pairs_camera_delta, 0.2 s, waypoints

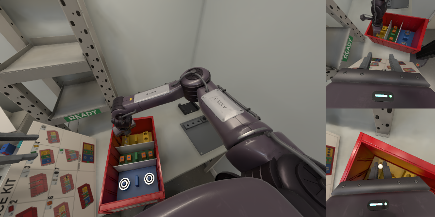R -227 140 659, -25 44 86, 77 -45 45, 13. L -387 112 322, 46 22 86, 46 77 -44, 50. Base. Head -24 45. Camera 644, 0 -70 -71

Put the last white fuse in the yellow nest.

R: position x=+0 y=+7 z=+7 rotation rx=+0.1 ry=-0.1 rz=+0.2 grip=-13 | L: position x=+1 y=+0 z=-1 rotation rx=+0.2 ry=-0.1 rz=+0.1 | base forward=+0 left=+0 turn_left=+0.0 | head pan=+0.1 tilt=+0.0
